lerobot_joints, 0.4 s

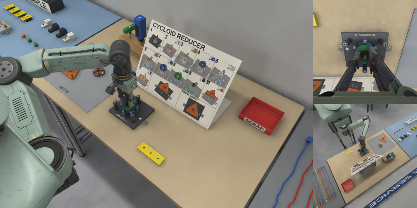R joints -76 109 74 119 -115 -94 -46, 606 81 72, 0 0 -100, 1 100 0, 20. Torso joints 585. Base. Camera 198 -431 831, 48 42 -77, 64 -76 -2
{"j1.pos": -76.4, "j2.pos": 109.3, "j3.pos": 73.6, "j4.pos": 119.5, "j5.pos": -114.8, "j6.pos": -94.0, "j7.pos": -46.2, "grip.pos": 17, "t1.pos": 584.8, "forward.pos": 0.0, "left.pos": 0.0, "turn_left.pos": 0.0}

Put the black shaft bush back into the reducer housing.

{"j1.pos": -76.4, "j2.pos": 109.3, "j3.pos": 73.6, "j4.pos": 119.5, "j5.pos": -114.8, "j6.pos": -94.0, "j7.pos": -46.2, "grip.pos": 30, "t1.pos": 584.8, "forward.pos": 0.0, "left.pos": 0.2, "turn_left.pos": 0.0}
